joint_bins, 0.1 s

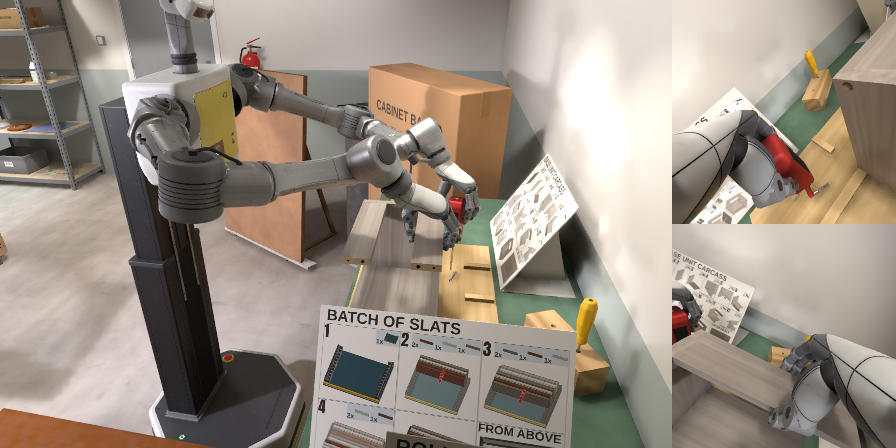R joints 66 70 -71 112 54 -53 74, 706 -252 1012, 2 22 -97, 100 -1 2, 53, tips 13 17 134, 26 86 135, 7 87 135, -11 87 131. L joints 64 28 -59 84 44 -66 47, 769 16 936, -2 -5 -100, -94 34 0, 35, tips 14 -25 134, 20 -77 135, 5 -76 135, -12 -64 130. Torso joints 859. Base. Camera 717 -1175 1509, -20 87 -45, 98 21 -3

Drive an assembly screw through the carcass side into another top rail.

128 128 128 128 128 128 128 95 126 111 139 129 140 133 129 134 130 128 131 129 129 129 129 130 129 126 128 49 128 128 128 128 128 128 128 128 128 128 128 128 128 128 128 128
